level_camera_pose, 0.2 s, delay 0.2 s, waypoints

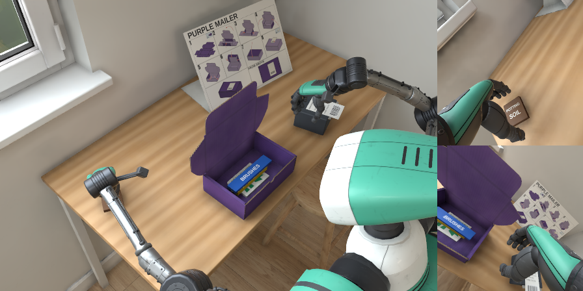R 262 825 902, 0 100 0, -75 0 66, 44, tips 15 18 124, 21 76 125, 4 77 125, -12 77 121, -27 79 109. L -301 971 717, -1 100 2, 35 3 -94, 86, tips 15 4 124, 21 -97 125, 4 -97 125, -12 -98 121, -28 -99 105. Base. Camera 1014, 0 73 68, 100 0 0
R565706476500600500425500566044t500500500i500500500m500500500r500500500l500500500 L425743429499600502535503406086t500500500i500500500m500500500r500500500l500500500 B500500500

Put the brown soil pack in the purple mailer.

R565706475499600500425499566044i500501500 L426744429499600502536503407086m501501500
